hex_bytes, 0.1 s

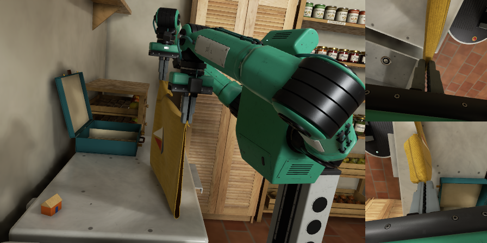R -67 84 1020, 0 100 0, -96 0 -28, 2. L 29 163 708, 0 100 -1, 96 0 28, 5. Base. Camera 473, 3 24 97, 99 -11 0

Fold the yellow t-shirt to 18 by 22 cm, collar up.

801864862800800800FFF804797868800800800F1F800800800
